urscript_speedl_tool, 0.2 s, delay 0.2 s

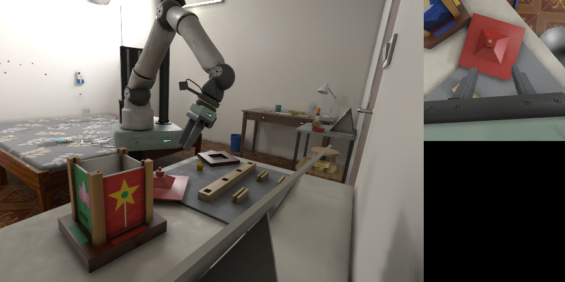R -68 175 639, -43 89 -16, -36 -1 93, 56. Base. Camera 320, 2 25 97, 100 -7 0

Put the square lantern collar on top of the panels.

speedl(in_tool([-0.112, 0.071, -0.025, 0.35, 0.19, -0.63]), a=5)
rq_move(125)
set_base([0.000, 0.000, 0.00])
